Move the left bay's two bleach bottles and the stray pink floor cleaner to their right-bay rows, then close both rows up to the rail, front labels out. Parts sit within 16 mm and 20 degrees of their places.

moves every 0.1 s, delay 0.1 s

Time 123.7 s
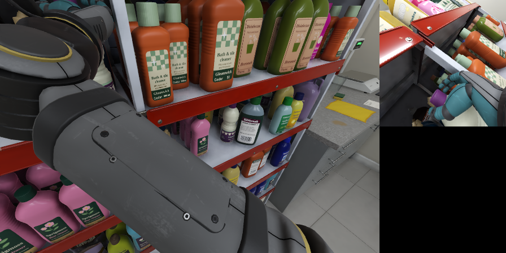C537 R452502328424479561562504579045t513511604i520568606m505568605e530556249 E523536

hold
hold
Rt500505500i500495500m500495500
hold
Ri500495500m500495500
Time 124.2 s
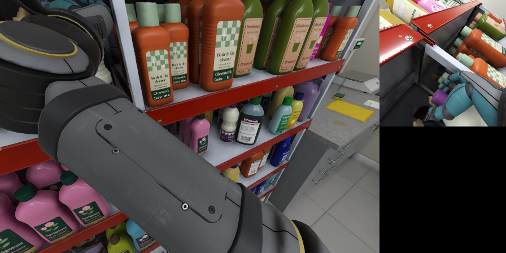C537 R452502328423479561561504579038t513514604i520564606m505565605e529556249 E523536

R502499501t500504500i500494500m500495500
Rt500504500i500494500m500495500
Ri500494500m500495500
Rt500504500i500494500m500495500
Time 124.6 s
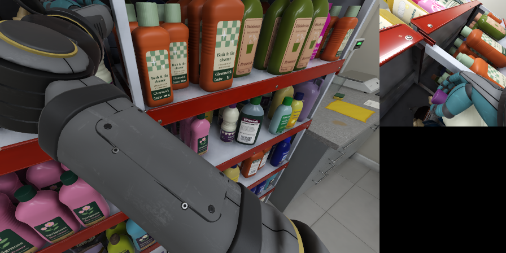C537 R452502328423479561561504579028t513518604i520558606m505559605e529556249 E523536

Rt500501500i500499500m500495500
Rt500506499i499496499m500498499
Rt501513497i499494498m500496498
Rt501519495i499491497m500493497
Rt501517495
R502497500t501517495i499490497m500491497
R502494500t501517496
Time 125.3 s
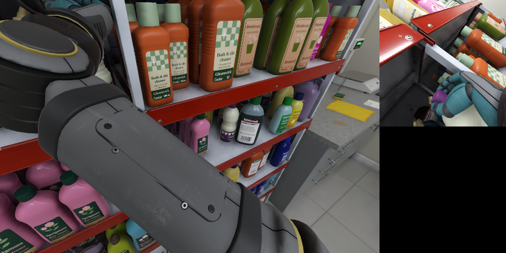C537 R452502328423479561561504579025t513520604i520557605m506557605e529556249 E523536

R502489500
R503483500
R503484500
R502489500
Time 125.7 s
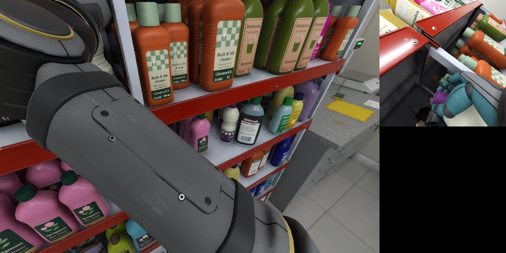C537 R452497328423479561561504579024t511519604i520555605m506557605e525558251 E523536

Rt505518495
hold
R503498501
hold
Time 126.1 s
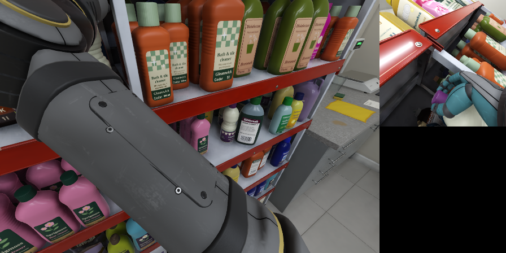C537 R452496328423479561561504579024t512519604i520555605m506557605e524559252 E523536

hold
hold
hold
hold
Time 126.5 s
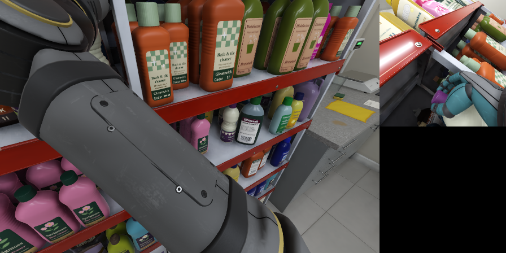C537 R452496328423479561561504579024t512519604i520555605m506557605e524559252 E523536

hold
hold
hold
hold
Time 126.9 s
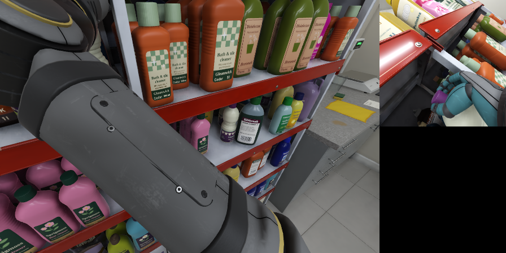C537 R452496328423479561561504579024t512519604i520555605m506557605e524559252 E523536

hold
hold
hold
hold
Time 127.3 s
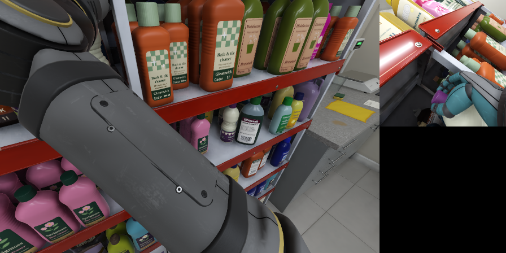C537 R452496328423479561561504579024t512519604i520555605m506557605e524559252 E523536

Rt505518495m499492497
hold
hold
hold
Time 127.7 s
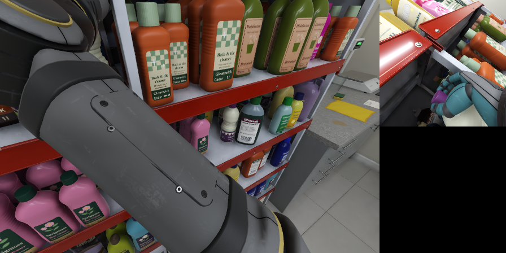C537 R452496328423479561561504579024t513519604i520556605m505557605e524559252 E523536

hold
R504499497
R506499493
R510500486
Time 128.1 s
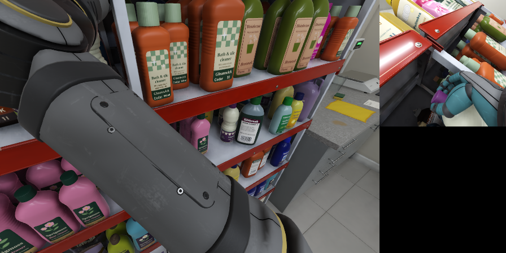C537 R452496327423479561561504579024t513519604i520556605m505557605e526558251 E523536

R515500480
R521500475500501500500
R527499472
R532500474500502500500
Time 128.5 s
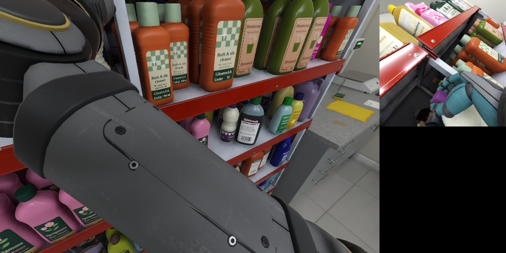C537 R459497319424479561562504578024t513519604i520556605m505557605e536554245 E523536

R536500478
R538503485499502500500
R539507492499502500500e537500488
R540514501499502500500
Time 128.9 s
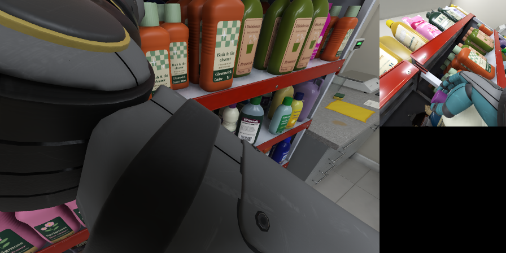C537 R472498312425479563564504577024t514519604i520556605m505557605e550553239 E523536

R542521508500503500500
R544529514500503500500
R545535518500503500500
R544538521499503500500
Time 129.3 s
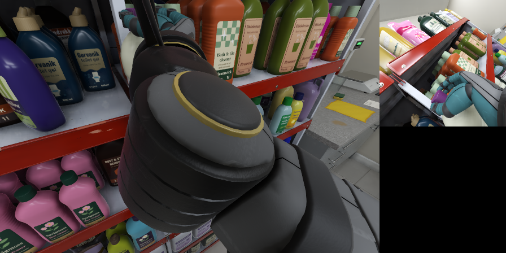C537 R487509316427478565566503575024t514519604i520556605m505557605e565556233 E523536

R543539523499503500500
R542540524499503500500e526512487
R541541524t502519495i499492498e523512489
R540541525499502500500e519511489
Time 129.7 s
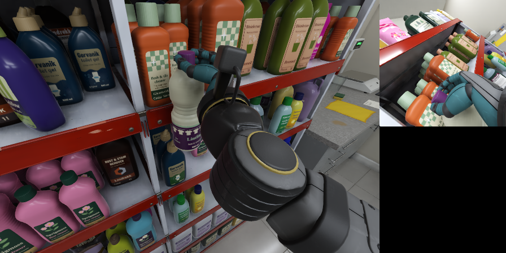C537 R502524325430479568569504573024t514519604i520556605m505557605e575560228 E523536

R540541526499503500500e514510490
R540540526500503500500e511508492
R539540526500503500500e511507496
R539540526499503500500e511506500
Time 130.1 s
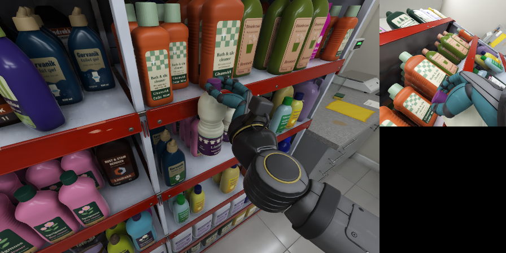C537 R517539334432478570571504570024t512519604i520556605m505557605e580564225 E523536

R538540527499503500500e512506505
R536539528e512506510
R535538529500502500500e514506515
R534538531500503500500e514506521
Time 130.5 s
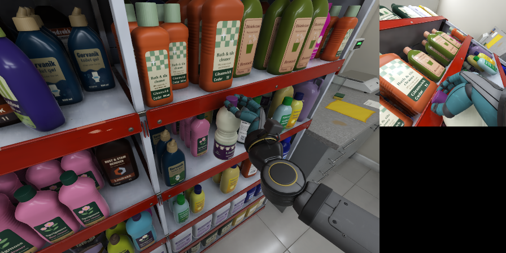C537 R530554345434479572573504568024t512519604i520556605m505557605e585566228 E523536

R534537534e515507526
R531535537500502499500e514507531
R529532539500502500500e513509534
R525529539500502500500
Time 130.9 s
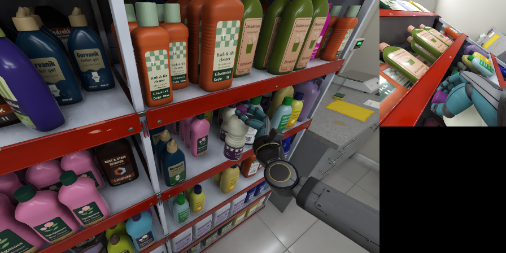C537 R542568358436479573575504566024t512519604i520556605m505557605e591569239 E523536

R522525538500502500500
R519521535500502499500t505519495
R516517532
R514514527
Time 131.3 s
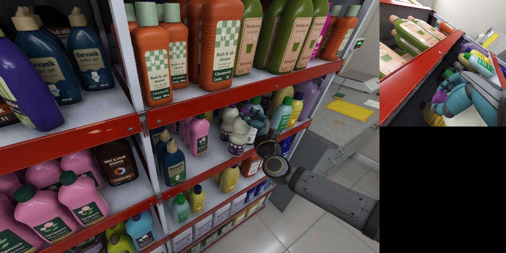C537 R549577371437479575576504565024t513519604i520556605m505557605e594574252 E523536

R512511523500501500500
R509509518
R507507514500501500500
R505505510
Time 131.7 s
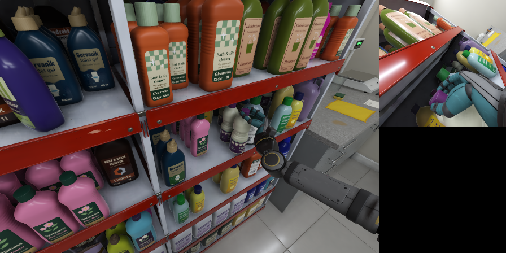C537 R553582379437479575576504565024t513519604i520556605m505557605e596578258 E523536

R503502506500501500500
hold
hold
hold
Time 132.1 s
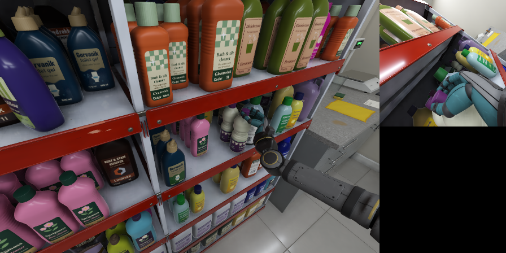C537 R553583381438479576577504564024t513519604i520556605m505557605e596579260 E523536

hold
hold
hold
hold
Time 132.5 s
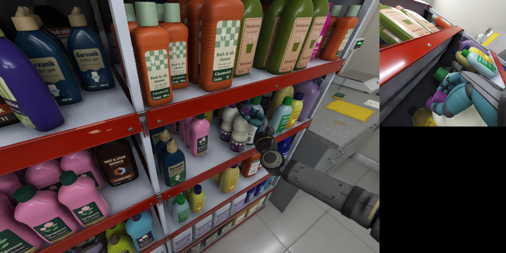C537 R553583381438479576577504564024t513519604i520556605m505557605e596579260 E523536

hold
R501499500
R502499501
R504499501
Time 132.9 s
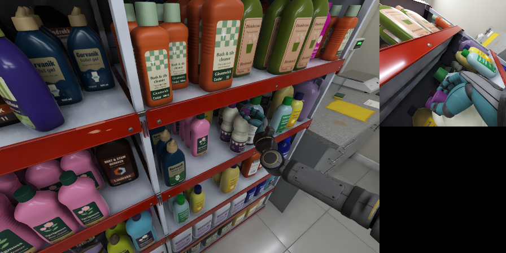C537 R554583381438479576577504564024t513519604i520556605m505557605e596579260 E523536

R504499501
R504499501
R503499501
R503499501
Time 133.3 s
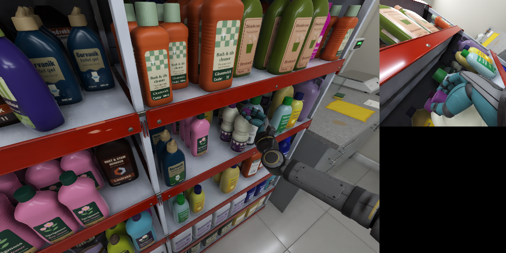C537 R555583381438479576577504564024t513519604i520556605m505557605e596580260 E523536

R502500500
R501501500
R500501499
R500501499
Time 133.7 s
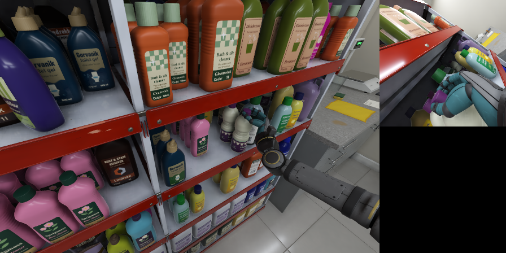C537 R555583382438479576577503564024t514519604i520556605m505557605e597580260 E523536

R500502499t502518495
R501502500
hold
hold
R500501502
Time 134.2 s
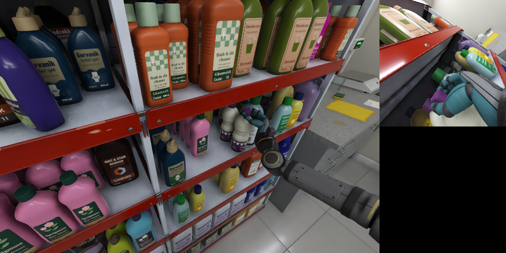C537 R555584382438479576577503564024t514519604i520556605m505557605e597581261 E523536

R500502504t501514496i499493498m500494498
Rt500505499i500498499m500498499
Rt500499500i500501500m500501500
Rt499499500i500501500m500501500
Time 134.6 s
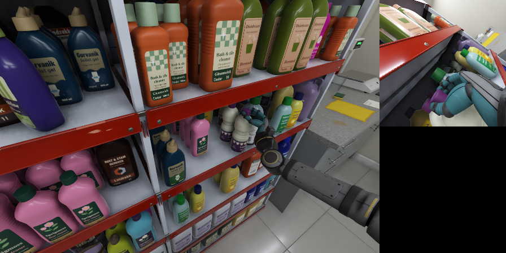C537 R555584383438479576577503564028t515518604i521558605m505558605e597581262 E523536

Rt499498500i500502500m500502500
Rt499498500i500502500m500502500
Rt499495500i500507500m500506500
Rt499493500i499509500m500508500
Rt499495500m500507500
hold
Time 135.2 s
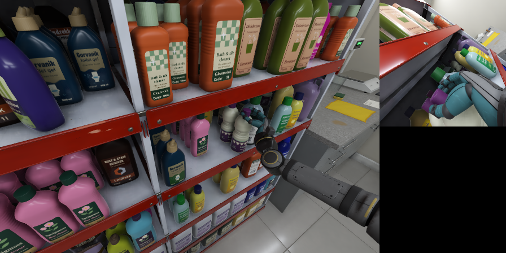C537 R555584383438479576577504564040t514512604i520565605m505565605e597581262 E523536

hold
hold
R501499499
R504500495499501500500
R507500488499503499500
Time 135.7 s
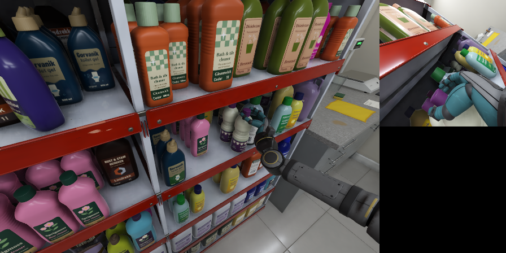C537 R555584382438479576577504564044t513511604i520568605m506568605e597581261 E523536

R510499480498507497500
R513499474496510495500
R512500467494513494500
R510503463492516493500
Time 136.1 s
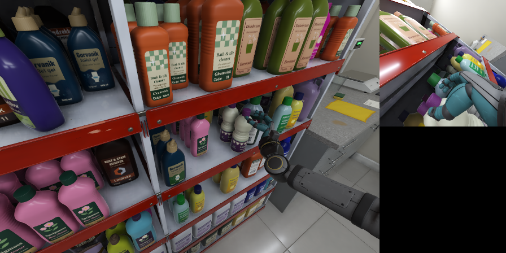C537 R560584373446486583584502555044t513511604i520568605m506568605e593572251 E523536

R506505460491517493500
R503506461490517494500e466473466
R501506464490516496500e474483471
R500506469491514497500e483491477
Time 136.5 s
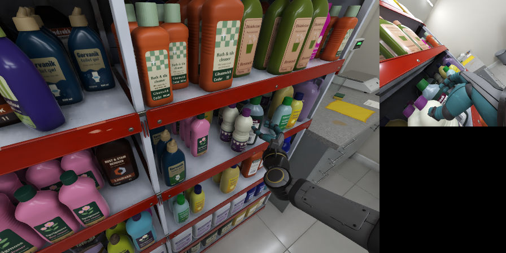C537 R562587359465500594594501535044t513511604i520568605m505568605e581562238 E523536

R500505477493511498500
R500503485496507498500
R500501493498504499500
hold
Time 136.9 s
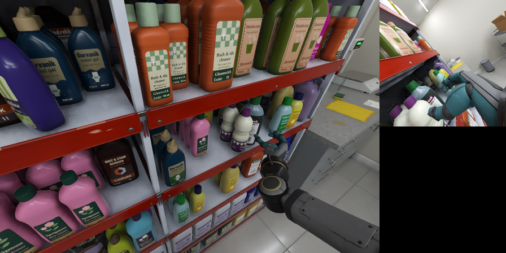C537 R562588353475507597597500525044t513511604i520568605m505568605e578561234 E523536

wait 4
R501500501
hold
hold
R501500501 E502500
E516506
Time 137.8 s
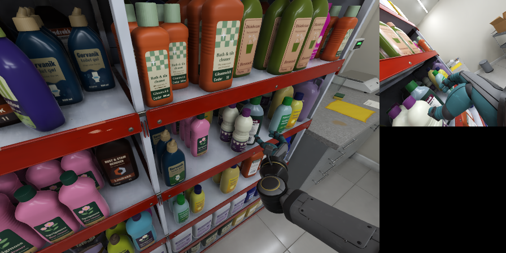C537 R562588353476507597597500524044t513511604i520568605m505568605e578561234 E523536

E544516
E578530
E609541
E631550
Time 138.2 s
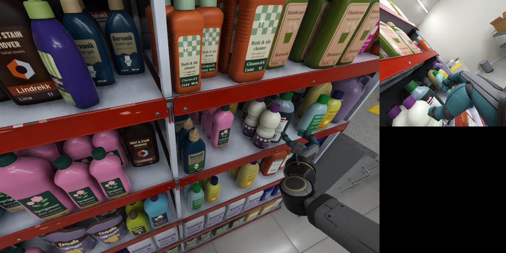C543 R594586332503507600600500497044t513511604i520568605m505568605e577558213 E539542

E642554
E640553
E624547
E597537
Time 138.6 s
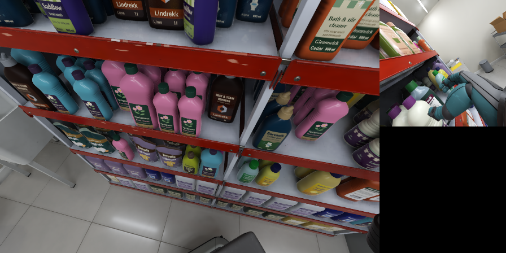C556 R636581263558507581581500442044t513511604i520568605m505568605e555554175 E573555

E561523
hold
hold
hold
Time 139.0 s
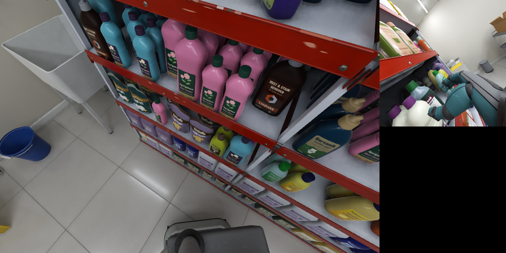C561 R640580235574507567567500426044t513511604i520568605m505568605e542552165 E585560

hold
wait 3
B497502503
B489507511
B480513521
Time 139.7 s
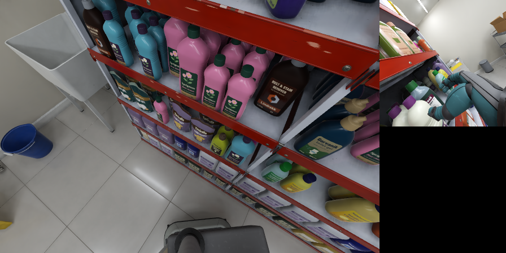C561 R639580235574507567567501426044t513511604i520568605m505568605e540552166 E585560

B472518530
B464523538
B457527546
B451530552
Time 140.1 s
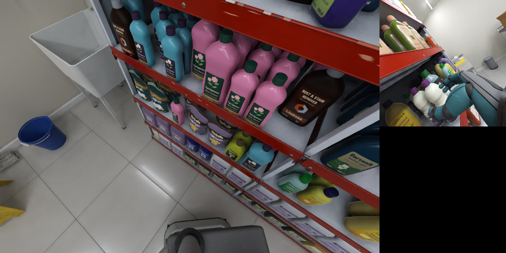C561 R639580235574507567567501426044t513511604i520568605m505568605e539552168 E585560

B447532556
B444533559
B442534560
B442534560
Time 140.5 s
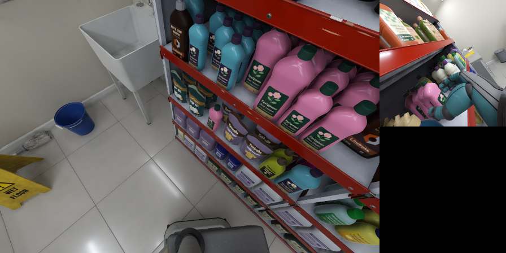C561 R640580235574507567567500426044t513511604i520568605m505568605e539552167 E585560

B444534559
B447532556
B452529551
B458525544
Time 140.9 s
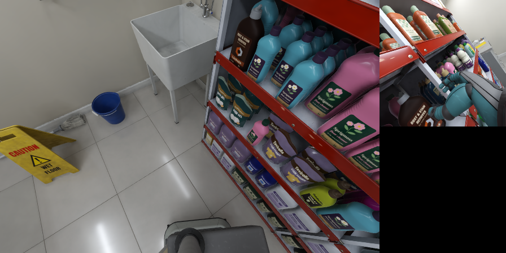C561 R640580235574507567567500426044t513511604i520568605m505568605e540552167 E585560

B465522537
B473517529
B482512520
B491506510
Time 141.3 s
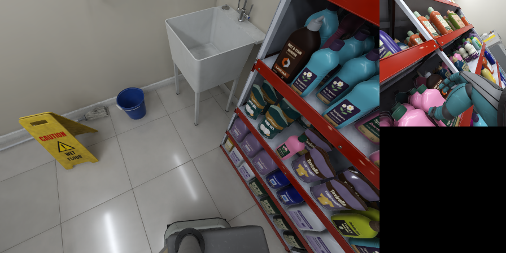C561 R640580234574507567567500426044t513511604i520568605m505568605e542552165 E585560

hold
hold
hold
hold
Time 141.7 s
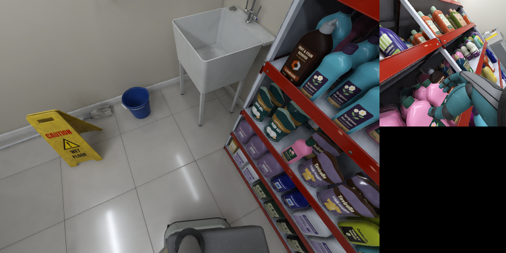C561 R640580235574507567567500426044t513511604i520568605m505568605e542552165 E585560

R499504503
R498510508500499501500
R495520517499498501500
R493529526498497502500
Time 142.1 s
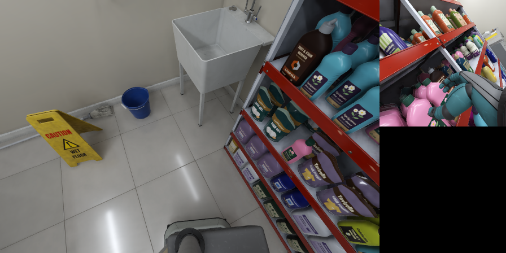C561 R639582237574507567567501426044t513511604i520568605m505568605e543551169 E585560

R490538533498496502500e508485548
R489543537498496502500e500485567
R488542537498496502500e482488588
R489538535498496502500
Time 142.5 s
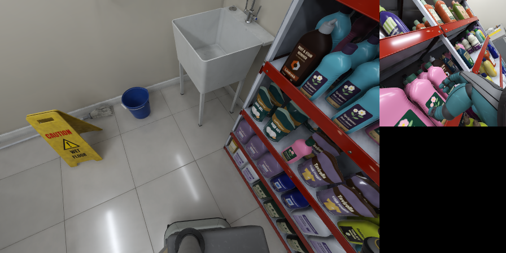C561 R635597249570510571571500430044t513511604i520568605m505568605e542545192 E585560

R489538535497496502500
R489542536497496502500
R489546538497496503500
R488548539497496503500
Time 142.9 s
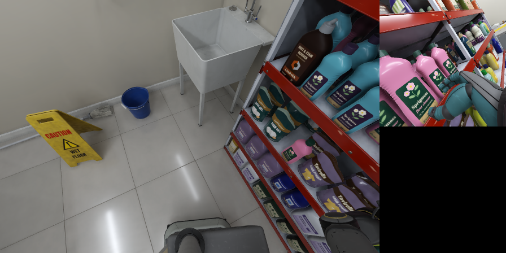C561 R631611263566514574575499434044t513511604i520568605m505568605e531552225 E585560

R488548539497496503500
R488547539497496503500
R488546539498495503500
R488546539498495503500
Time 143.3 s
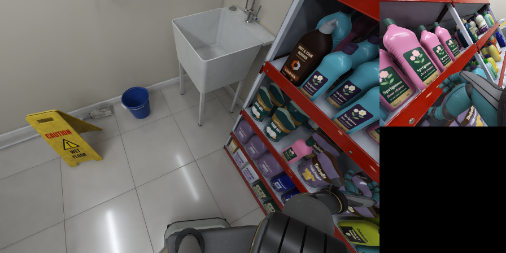C561 R626629278561518577578499438044t513511604i520568605m505568605e529565242 E585560

R489546539497495503500e497536529
R490546539497495502500e498539527
R492546540497495502500e500540524
R495546541497495502500e504541521
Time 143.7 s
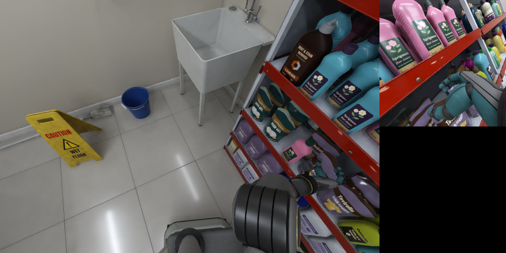C561 R621647293556522580582500443044t513511604i520568605m505568605e529580252 E585560

R498543539497495502500
R501538536498495502500
R504529527498496502500
R504520519
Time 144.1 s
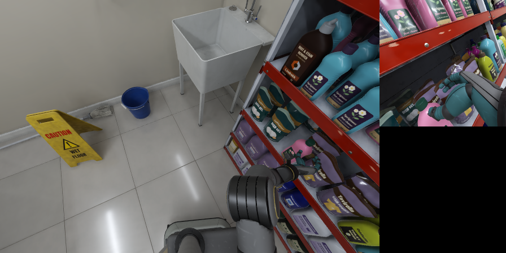C561 R621663308551526582585500447044t513511604i520568605m505568605e533593258 E585560

R503510510499498501500
R502504504
hold
hold
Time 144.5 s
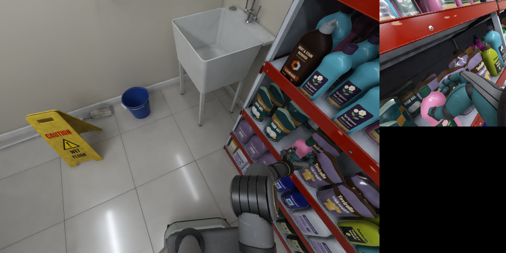C561 R621667312549528583586500449044t513511604i520568605m505568605e534596259 E585560

hold
R503498502500501500500
R506497506501502501500
R514496512501502502500
R520496516502502503500
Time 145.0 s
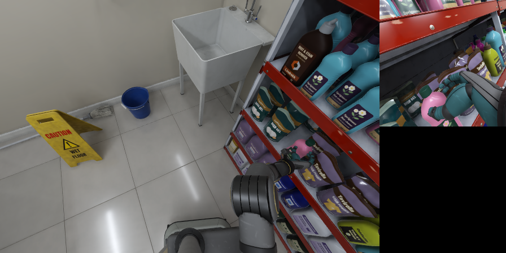C561 R623666313550528582585501448044t513511604i520568605m505568605e536596259 E585560

R523496516
R521496514501500502500
R517497511501499501500
R512497508501498501500
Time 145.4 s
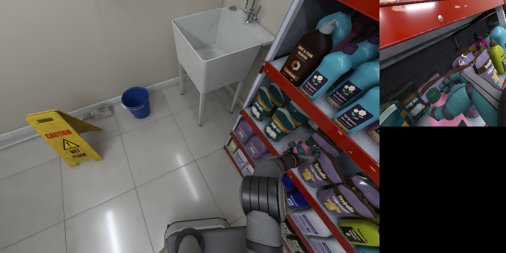C561 R630665319550528582585504447044t513511604i520568605m505568605e542599259 E585560

R507498504
hold
hold
hold
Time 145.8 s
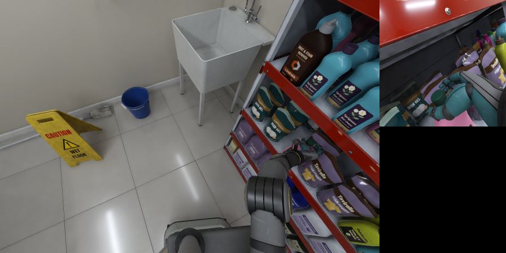C561 R633665321549527583585505448044t513511604i520568605m505568605e543600258 E585560

Rt499506500i500495500m500495500
hold
Ri500495500m500495500
Rt500505500i500495500m500495500
Ri500495500m500495500
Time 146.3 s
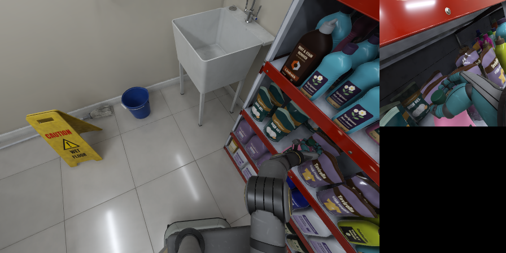C561 R633665321549527583585505448033t512517605i520562605m505562605e543600258 E585560

Rt500504500i500495500m500495500
Rt500504500i500495500m500495500
Rt500499500i500495500m500501500
Rt501506499i500497499m500497499
Rt501513497i499495499m500494498
Rt502520495i499493498m499492497
Rt502518495i499492498
R501497499t502518495i499490497m499490497
